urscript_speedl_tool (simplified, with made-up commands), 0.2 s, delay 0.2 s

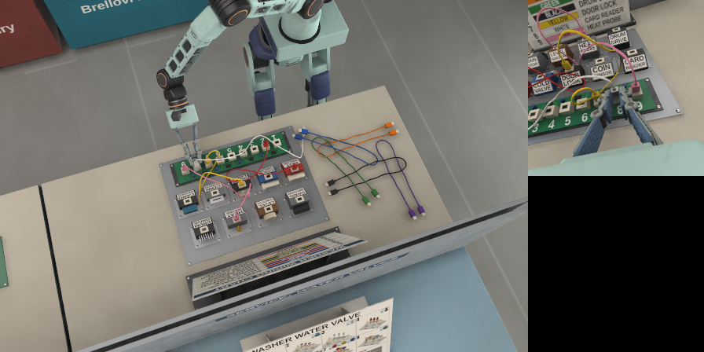R -187 1492 652, 26 61 -75, -94 -1 -34, 15. Base. Camera 1550, 3 93 37, 100 -3 0

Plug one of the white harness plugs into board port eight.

speedl(in_tool([-0.014, 0.000, 0.011, 0.00, 0.00, 0.00]), a=5)
rq_move(255)
set_base([0.000, 0.000, 0.00])
